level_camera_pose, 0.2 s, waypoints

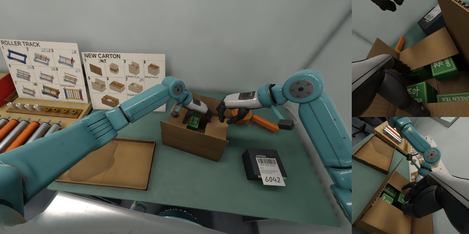R 176 396 296, -7 100 4, -88 -8 47, 7, tips 16 36 124, 21 58 126, 4 58 126. L 95 526 389, 0 100 0, -99 0 -10, 96, tips 15 9 124, 21 -106 124, 4 -104 126. Base. Head 12 52. Camera 624, 0 79 62, 100 0 0
R544599324493600504412492547007t500500500i500500500m500500500 L524632347500600500401500490096t500500500i500500500m500500500 B500500500 E500500

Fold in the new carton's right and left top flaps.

R542596316499600500413499549007t499500500 L523633347500600500401500490096t501500499i500501500m500494500 E499500
